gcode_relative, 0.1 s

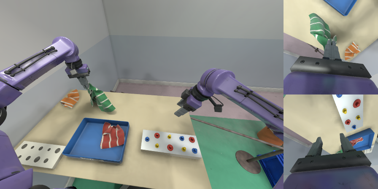R 437 -170 1009, 13 31 -94, -92 39 0, 58. L 554 358 1044, 0 -1 -100, -29 96 0, 2. Base. Head 3 44. Camera 132 4 1396, 72 4 -70, 5 -100 0

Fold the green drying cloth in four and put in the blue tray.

T2 G91 G1 X1.0 Y-8.5 Z13.9 A0.0 B0.0 C-1.7 S0.0
